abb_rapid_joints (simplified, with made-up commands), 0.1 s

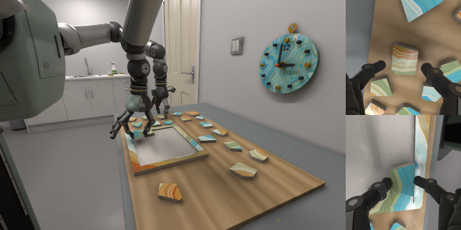R joints 117 -3 -118 116 -51 17 25, 339 49 61, -10 0 -99, -99 -4 10, 33, tips 0 -27 145, 23 91 137, 0 24 147, -23 91 137. L joints 114 46 -129 107 -65 10 -110, 507 290 49, -1 0 -100, 22 -98 0, 56, tips 0 38 145, 23 -99 132, 0 -36 147, -23 -99 132. Torso joints 671. Base. Camera 268 -501 305, 34 89 -31, 93 -36 -2
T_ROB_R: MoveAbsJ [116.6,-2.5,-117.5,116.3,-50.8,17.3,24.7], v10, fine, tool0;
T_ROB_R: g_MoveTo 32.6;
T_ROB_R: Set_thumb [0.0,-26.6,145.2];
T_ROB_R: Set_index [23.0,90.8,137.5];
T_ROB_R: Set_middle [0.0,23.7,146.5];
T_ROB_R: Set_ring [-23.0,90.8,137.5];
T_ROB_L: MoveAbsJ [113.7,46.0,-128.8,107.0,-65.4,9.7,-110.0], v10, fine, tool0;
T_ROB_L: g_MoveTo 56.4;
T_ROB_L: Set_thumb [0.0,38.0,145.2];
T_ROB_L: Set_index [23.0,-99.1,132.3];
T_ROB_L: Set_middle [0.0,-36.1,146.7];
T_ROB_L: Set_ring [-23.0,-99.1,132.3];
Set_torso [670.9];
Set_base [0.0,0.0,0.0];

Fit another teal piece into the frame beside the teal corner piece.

T_ROB_R: MoveAbsJ [116.3,-3.0,-117.6,116.5,-51.0,16.7,25.4], v20, fine, tool0;
T_ROB_R: g_MoveTo 17.7;
T_ROB_R: Set_thumb [0.0,-22.5,144.3];
T_ROB_R: Set_index [23.0,90.9,137.4];
T_ROB_R: Set_middle [0.0,18.5,145.0];
T_ROB_R: Set_ring [-23.0,90.9,137.4];
T_ROB_L: g_MoveTo 56.9;
T_ROB_L: Set_thumb [0.0,38.1,145.2];
T_ROB_L: Set_index [23.0,-103.7,127.7];
T_ROB_L: Set_middle [0.0,-36.2,146.7];
T_ROB_L: Set_ring [-23.0,-103.7,127.7];
Set_base [0.0,0.1,0.0];
